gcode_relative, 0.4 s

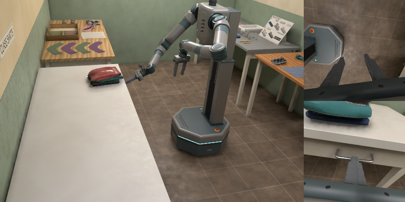R 769 -41 708, 88 1 -47, 2 -100 0, 0. L 385 265 907, 5 -17 -98, 96 27 0, 61. Base. Camera 1102 2227 1805, -22 -85 -49, -97 23 4

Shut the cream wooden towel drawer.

T1 G91 G1 X-7.4 Y1.1 Z-0.7
T2 G91 G1 X-0.4 Y0.0 Z0.2
M100 (base) -0.3 0.0 0.0
